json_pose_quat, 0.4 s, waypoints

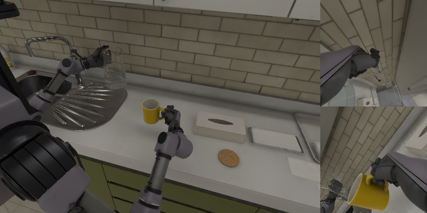R 534 -183 202, 15 99 1, 98 -14 -12, 0, tips 33 82 80, 20 28 89, 5 26 82, -12 41 58, -27 36 55. L 638 210 326, 24 -92 31, -97 -22 8, 0, tips 47 -84 82, 22 -44 72, 5 -45 61, -12 -44 56, -28 -43 55. Base. Camera -3 -522 749, 65 41 -64, 56 -83 3
{"right": {"position": [0.534, -0.183, 0.202], "rotation": [0.495, -0.560, -0.428, -0.508], "gripper": 0.000, "thumb": [0.033, 0.082, 0.080], "index": [0.020, 0.028, 0.089], "middle": [0.005, 0.026, 0.082], "ring": [-0.012, 0.041, 0.058], "little": [-0.027, 0.036, 0.055]}, "left": {"position": [0.638, 0.210, 0.326], "rotation": [0.522, 0.481, -0.341, 0.617], "gripper": 0.000, "thumb": [0.047, -0.084, 0.082], "index": [0.022, -0.044, 0.072], "middle": [0.005, -0.045, 0.061], "ring": [-0.012, -0.044, 0.056], "little": [-0.028, -0.043, 0.055]}, "base": [0.000, 0.000, 0.000]}

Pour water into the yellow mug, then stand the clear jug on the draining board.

{"right": {"position": [0.535, -0.183, 0.203], "rotation": [0.496, -0.559, -0.427, -0.509], "thumb": [0.031, 0.075, 0.088], "index": [0.020, 0.028, 0.084], "middle": [0.005, 0.025, 0.075], "ring": [-0.012, 0.039, 0.062]}, "left": {"position": [0.639, 0.210, 0.329], "rotation": [0.526, 0.481, -0.335, 0.617], "thumb": [0.044, -0.087, 0.081], "index": [0.022, -0.046, 0.066], "middle": [0.005, -0.048, 0.058], "ring": [-0.012, -0.045, 0.054]}}
